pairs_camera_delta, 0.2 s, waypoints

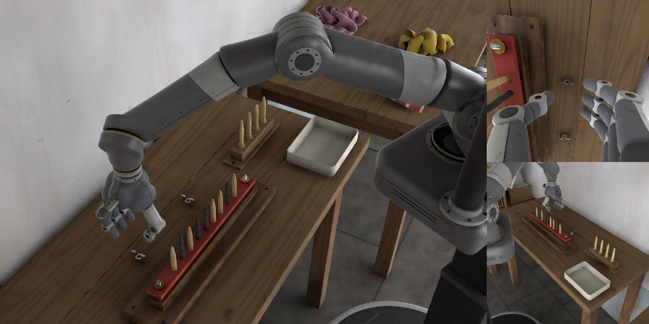R -252 155 1386, -4 74 67, -87 -35 34, 52, tips 0 -39 176, 30 36 178, 0 37 178, -30 36 178. Base. Camera 1965, 1 -75 -66

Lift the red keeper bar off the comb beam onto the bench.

position x=+13 y=-37 z=-30 rotation rx=+0.0 ry=+0.3 rz=-0.2 grip=+1 thumb thumb_x=+0 thumb_y=+0 thumb_z=+0 index index_x=+0 index_y=+0 index_z=+0 middle middle_x=+0 middle_y=+0 middle_z=+0 ring ring_x=+0 ring_y=+0 ring_z=+0 | base forward=+0 left=+0 turn_left=+0.0
